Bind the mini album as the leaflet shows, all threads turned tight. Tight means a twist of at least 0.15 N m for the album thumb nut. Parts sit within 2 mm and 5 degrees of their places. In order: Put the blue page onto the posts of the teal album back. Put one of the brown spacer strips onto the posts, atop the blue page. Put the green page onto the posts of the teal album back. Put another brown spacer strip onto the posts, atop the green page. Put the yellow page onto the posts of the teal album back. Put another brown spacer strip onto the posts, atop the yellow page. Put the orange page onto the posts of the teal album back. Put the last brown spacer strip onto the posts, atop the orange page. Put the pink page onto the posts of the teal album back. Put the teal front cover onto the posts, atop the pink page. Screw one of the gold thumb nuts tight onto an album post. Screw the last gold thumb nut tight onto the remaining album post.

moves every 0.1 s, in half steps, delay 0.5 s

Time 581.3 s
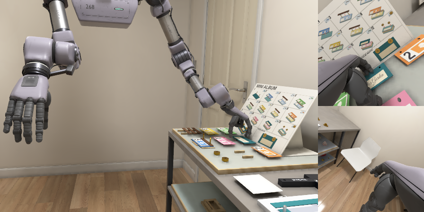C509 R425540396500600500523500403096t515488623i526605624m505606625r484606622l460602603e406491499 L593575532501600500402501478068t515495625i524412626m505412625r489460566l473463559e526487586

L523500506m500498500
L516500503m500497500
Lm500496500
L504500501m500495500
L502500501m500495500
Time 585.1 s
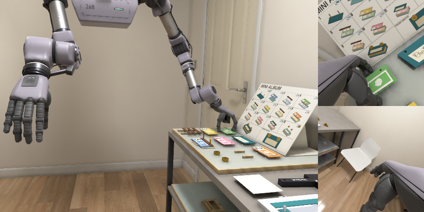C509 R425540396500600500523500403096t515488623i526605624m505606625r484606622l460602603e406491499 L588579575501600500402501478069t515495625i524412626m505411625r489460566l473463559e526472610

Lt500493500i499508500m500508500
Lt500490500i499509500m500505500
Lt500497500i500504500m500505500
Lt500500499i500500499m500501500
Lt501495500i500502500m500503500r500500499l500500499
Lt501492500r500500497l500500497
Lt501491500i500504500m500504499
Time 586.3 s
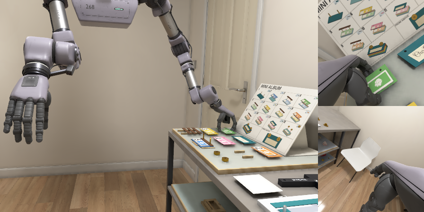C509 R425540396500600500523500403096t515488623i526605624m505606625r484606622l460602603e406491499 L588579575501600500402501478057t515490625i524418626m505418626r489460564l473463557e525472610

L500492500r500499498l500499498
L500480500
L500458497
L495444491r500499499l500499499
L475450467
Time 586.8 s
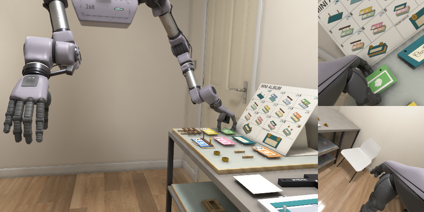C509 R425540396500600500523500403096t515488623i526605624m505606625r484606622l460602603e406491499 L588579575501600500402501478056t515490624i524419626m505419625r489460560l473463554e525472610

L456464440
L440482422
L438494418
L438500418
L438502415500500500500
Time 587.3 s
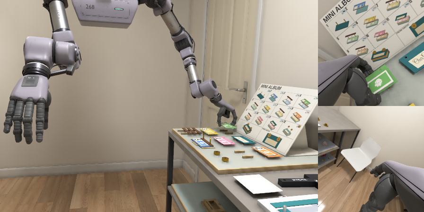C509 R425540396500600500523500403096t515488623i526605624m505606625r484606622l460602603e406491499 L588570573502600500402502478056t515490624i524419626m505419625r488458558l473461552e530465614

L436502414
L439502416
L439500416
L441500418
L443502425
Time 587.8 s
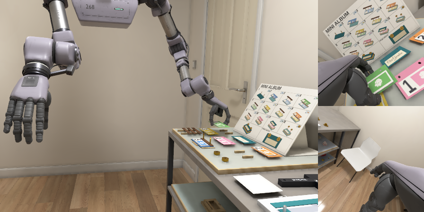C509 R425540396500600500523500403096t515488623i526605624m505606625r484606622l460602603e406491499 L572566553502600500402502478056t515490624i524419626m505419625r488458557l472461552e522472612

L451504434
L461508450
L472512462
L485514480
L495512493
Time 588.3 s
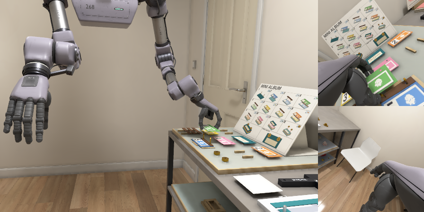C509 R425540396500600500523500403096t515488623i526605624m505606625r484606622l460602603e406491499 L554567530502600500402502478056t515490624i524419626m505419625r488458557l472461552e500491596

L500508500
hold
hold
hold
hold
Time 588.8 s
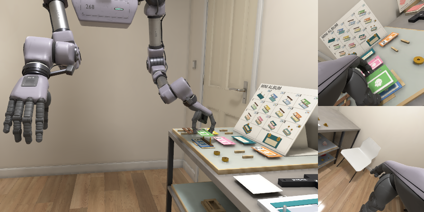C509 R425540396500600500523500403096t515488623i526605624m505606625r484606622l460602603e406491499 L548570522502600500402502478056t515490624i524419626m505419625r488458557l472461552e492496588

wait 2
L502502501
L502506501
L502506501
L500506500
L500508500
L500510500
L500510500
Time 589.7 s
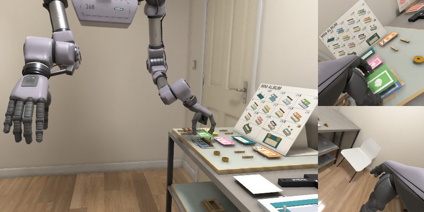C509 R425540396500600500523500403096t515488623i526605624m505606625r484606622l460602603e406491499 L548570522502600500402502478056t515490624i524419626m505419625r488458557l472461552e492496588

L500512500
L500514500
L500514500
L500520500
L500528500
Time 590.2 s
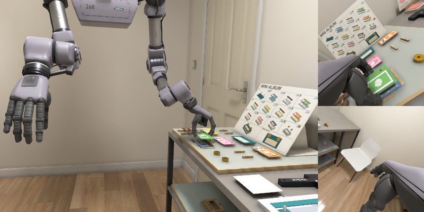C509 R425540396500600500523500403096t515488623i526605624m505606625r484606622l460602603e406491499 L548572522502600500402502478056t515490624i524419626m505419625r488458557l472461552e492496587

L500524500
L500514500
hold
hold
Lt501494500i500503499m500503499
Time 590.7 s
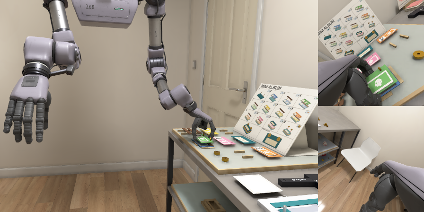C509 R425540396500600500523500403096t515488623i526605624m505606625r484606622l460602603e406491499 L548578522502600500402502478056t515490624i524419626m505419625r488458557l472461552e492497585

Lt500498500i500501500m500501500
Lt500501500i500499500m500499500
hold
Lt500501500i500499500m500499500
Lt500501500i500499500m500499500
Lt500503500i500497500m500496500
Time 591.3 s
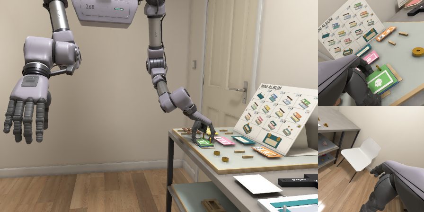C509 R425540396500600500523500403096t515488623i526605624m505606625r484606622l460602603e406491499 L548579522502600500402502478056t515490624i524419626m505419625r488458557l472461552e492497584

Lt500504500i501494500m500494500r500501502l500501502
Lt500503500r500501505l500501504
Lt500501500r500501506l500501505
Lr500501505l500501505
L500494500r500501504
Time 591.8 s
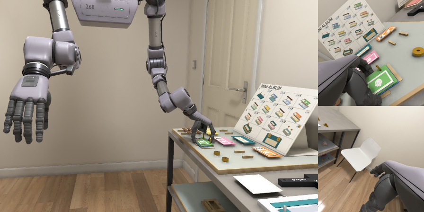C509 R425540396500600500523500403096t515488623i526605624m505606625r484606622l460602603e406491499 L548579522502600500402502478061t515493624i524417626m505417625r488458557l472461552e492497584

L500486500
L500478500t500499500l500500501
L500478500
L500486500
hold
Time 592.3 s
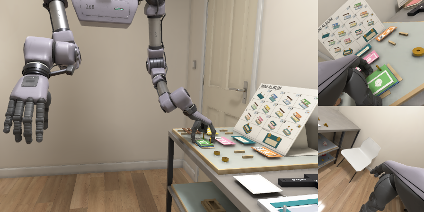C509 R425540396500600500523500403096t515488623i526605624m505606625r484606622l460602603e406491499 L548579522502600500402502478069t515495624i524412626m505412625r489460565l473463559e492497584

hold
hold
L500488500t500495500i500503500m500503500
L499476502t500492500i499506500m500507500
L493468521t500489500i499509500m500510500
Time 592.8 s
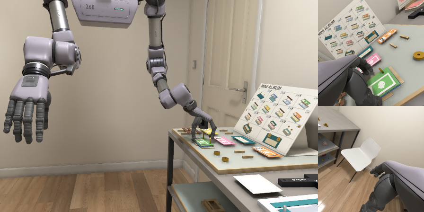C509 R425540396500600500523500403096t515488623i526605624m505606625r484606622l460602603e406491499 L548575522502600500402502478068t515495624i524412626m505412625r489460566l473463559e492497586

L486468543t500489500i499510500m500511500
L477480566t500489500i499511500m500511500
L471492582501500498500t500491500i499511500m500511500
L469502588t500491500i499511500m500510500
L468504593t500493500i499506500m500505500
L470504590t500498500i500504500m500504500
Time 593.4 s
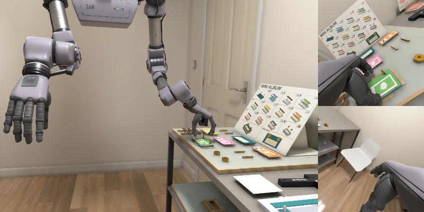C509 R425540396500600500523500403096t515488623i526605624m505606625r484606622l460602603e406491499 L548571523502600500402502478055t515488624i524417626m505418625r489460566l473463559e492496589

L469502588500500497500m500501500
L470504584t500497499i500504499m500503499r500500499l500500499
L473506576t500499500i500501500m500501500r500500501l500499500
L481512557i500501500l500500501
L487518541t500496499i500502499m500502499r500500499l500500499
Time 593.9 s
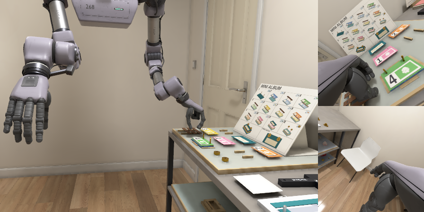C509 R425540396500600500523500403096t515488623i526605624m505606625r484606622l460602603e406491499 L541568544502600501402503478025t515473624i522434626m505434625r489460566l473463559e487486607

L492520519501500498500t500501500i500499500m500499500r500499500l500501500
L498518509t500500501i500499500m500499500
L500510500t500501501r500500501l500500501
hold
hold
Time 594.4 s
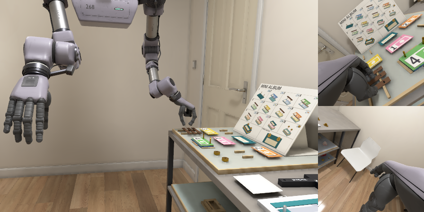C509 R425540396500600500523500403096t515488623i526605624m505606625r484606622l460602603e406491499 L534570565504600501402504478021t515472624i522436625m505436625r489460566l473462560e482474620

hold
hold
hold
hold
L500514500
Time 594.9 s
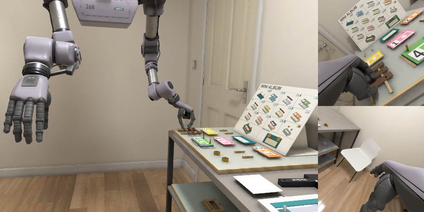C509 R425540396500600500523500403096t515488623i526605624m505606625r484606622l460602603e406491499 L533573567504600501402505478020t515471625i522436625m505436625r489460566l473463560e482475619

L500526500
L498524499
L496514499
L487508497
L483504496
L485502496
hold
L503502500m500501501
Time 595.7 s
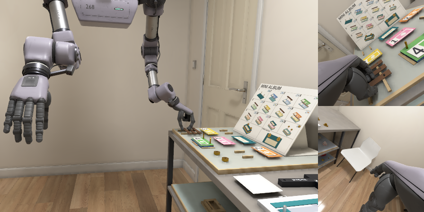C509 R425540396500600500523500403096t515488623i526605624m505606625r484606622l460602603e406491499 L533577567504600501402505478020t515471624i522436625m505436625r489460566l473463560e482477617

L509504502
L506508502
L498510499
hold
hold
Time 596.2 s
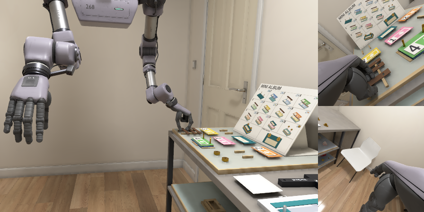C509 R425540396500600500523500403096t515488623i526605624m505606625r484606622l460602603e406491499 L531578567505600501403505478021t515471624i522436625m505435625r489460566l473463560e480477617

L502500501
hold
Lt500498500i500501500m500503499
Lt500495500i500505500m500506499
Lt500495500
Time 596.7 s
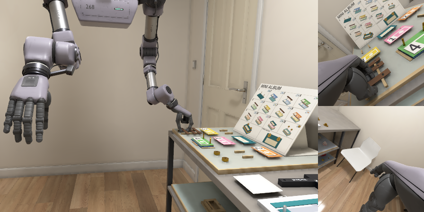C509 R425540396500600500523500403096t515488623i526605624m505606625r484606622l460602603e406491499 L531579567504600501402505478020t515471624i522436625m505436626r489460566l473463560e480478616

Lt500495500i500505500m500505500
Lt500497499i500501500m500501500
Lt501493498i500502499m500502499r500500498l500500498
Lt501492497i500503498m500502498r500500497
Lt501491497i500505498m500504498r500500497l500500497
Lt501492498m500505498r500500497
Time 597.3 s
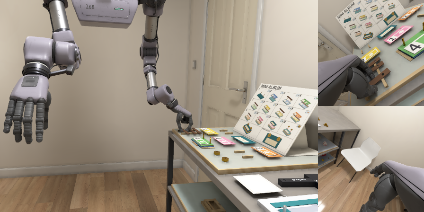C509 R425540396500600500523500403096t515488623i526605624m505606625r484606622l460602603e406491499 L532579567504600501402505478014t515468625i522439625m505440625r489460566l473463560e480478616

Li500505499r500500497l500500498
Lr500500497l500500498
hold
L500492500i500504499r500499497l500500498
L500478500
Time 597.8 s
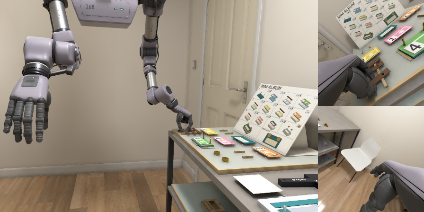C509 R425540396500600500523500403096t515488623i526605624m505606625r484606622l460602603e406491499 L532579567504600501402505478012t515467624i522439625m505440625r489460563l473463557e480478616

L503458497
L506442487r500499499l500499499
L521448458500502500500
L538464425500504500500
L548484404t500491498l500499499
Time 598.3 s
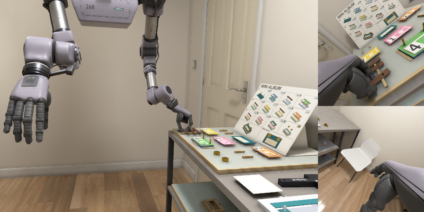C509 R425540396500600500523500403096t515488623i526605624m505606625r484606622l460602603e406491499 L532579567504600501402505478012t515467625i522440625m505441625r489460560l473463555e480478616

L548494400500504500500
L550500399
L549500403500504500500
L545500410
L539502424501504498500
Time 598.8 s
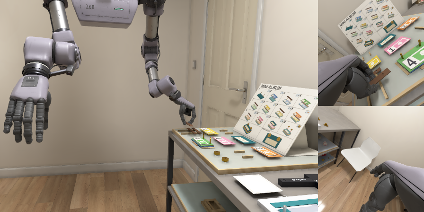C509 R425540396500600500523500403096t515488623i526605624m505606625r484606622l460602603e406491499 L537567556504600501402504480012t515467625i522440625m505441625r488458558l473462553e485480614

L532508439
L524512455500504500500
L512514476
L504512493
L497508500
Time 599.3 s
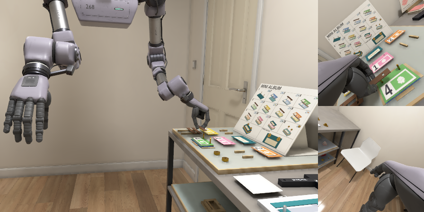C509 R425540396500600500523500403096t515488623i526605624m505606625r484606622l460602603e406491499 L549567531504600501402504483012t514467625i522440625m505441625r488458558l472461552e494492596

hold
L500500500
hold
hold
hold
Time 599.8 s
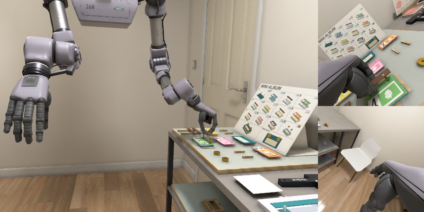C509 R425540396500600500523500403096t515488623i526605624m505606625r484606622l460602603e406491499 L553570523504600501401504485012t514467625i522440625m505441625r488458558l472461552e496495590

hold
L502504501
L502506501
L503506500500498500500
L501504498
L500508500
L499510502
L500512500
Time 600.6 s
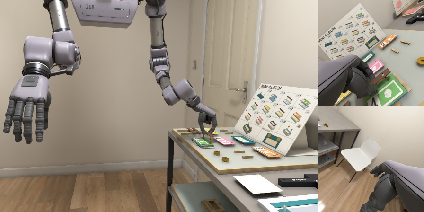C509 R425540396500600500523500403096t515488623i526605624m505606625r484606622l460602603e406491499 L553570523504600501401504485012t514467625i522440625m505441625r488458558l472461552e496495590

L501512498
L500514500t502491498m500504499
L499516502
L500514500
L500510500
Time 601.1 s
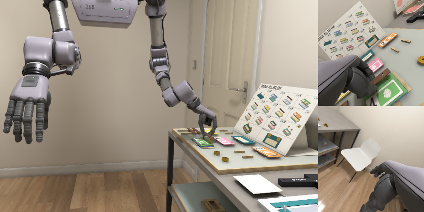C509 R425540396500600500523500403096t515488623i526605624m505606625r484606622l460602603e406491499 L553572523504600501401504484012t514467625i522440625m505441625r488458558l472461552e496495589

hold
hold
hold
Lt500496499i500502500m500502499
Lt500501500i500501500m500501500
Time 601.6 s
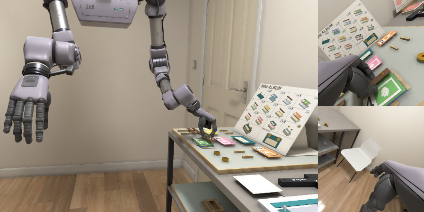C509 R425540396500600500523500403096t515488623i526605624m505606625r484606622l460602603e406491499 L553576523504600501401504484012t515467625i522440625m505440626r488458558l472461552e495496587

Li500499500m500499500
Lt500501500
Li500499500m500498500
Lt500501500i500499500
Lt500506500i500495500m500495500
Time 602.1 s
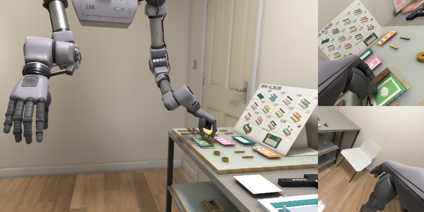C509 R425540396500600500523500403096t515488623i526605624m505606625r484606622l460602603e406491499 L553576523504600501401504484013t515468625i522439626m505440626r488458558l472461552e495496587

Lt500507500i501494500m500495500r500501504l500501503
Lt500507499i500496499m500496499r500501505l500501505
Li500500499r500502506
Lt500501500i500501500r500501505l500501504
Lt500498500
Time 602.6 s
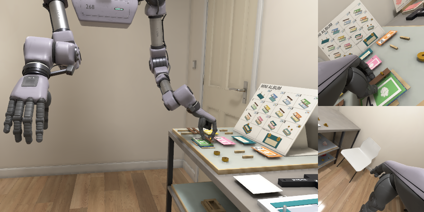C509 R425540396500600500523500403096t515488623i526605624m505606625r484606622l460602603e406491499 L553576523504600501401504484016t515469625i522437626m505438626r488458558l472461552e495496587

Lt500497500
Ll500500501
hold
hold
L500490500t500504500i500496500m500496500
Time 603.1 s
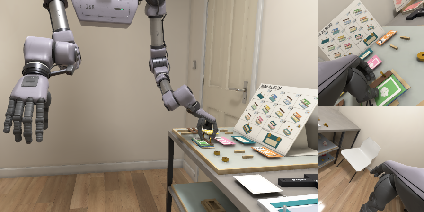C509 R425540396500600500523500403096t515488623i526605624m505606625r484606622l460602603e406491499 L553576523504600501401504484027t515476624i522434625m505433625r489460565l473462558e495496587

L500476503t500507500i501492500m500493500
L504462517t500510500i501489500m500490500
L508458538t500511500i501489500m500489500
L515472564t500511500i501489500m500489500
L520490586500498500500t500512500i501489500m500489500
L522500593499496502500m500492500
L521502595
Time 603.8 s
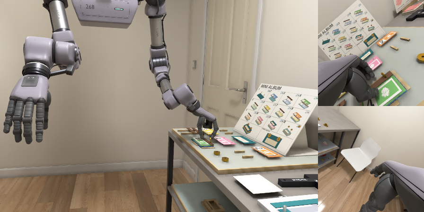C509 R425540396500600500523500403096t515488623i526605624m505606625r484606622l460602603e406491499 L553574523504600501401504484032t515476624i523430625m505430625r489460566l473463559e496496588

L521502595502498501500
L522504596502496501500
L521504587499496502500
L518506579
L512512561500498500500
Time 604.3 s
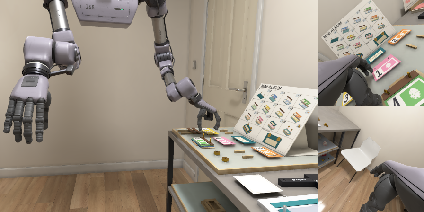C509 R425540396500600500523500403096t515488623i526605624m505606625r484606622l460602603e406491499 L558568542504600501402504482066t515494624i524412626m505412625r489460566l473463559e505483608

L508518543502496501500
L505520522
L504516508499498502500
L500510500
hold
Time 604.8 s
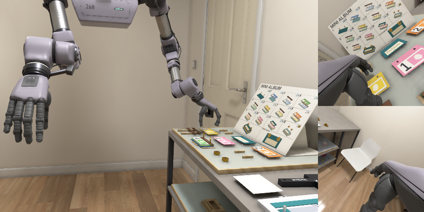C509 R425540396500600500523500403096t515488623i526605624m505606625r484606622l460602603e406491499 L563569563503600500402503480068t515495624i524412625m505412625r489460566l473463559e512472618

hold
hold
hold
hold
hold
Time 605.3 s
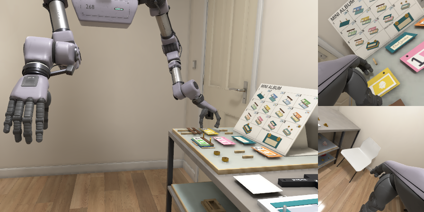C509 R425540396500600500523500403096t515488623i526605624m505606625r484606622l460602603e406491499 L564573569502600500402502478068t515495624i524412625m505412625r489460566l473463559e512471618

L500510500
L500520500
L500524500
L500520500
L500516500
L500512500
hold
L500502500
hold
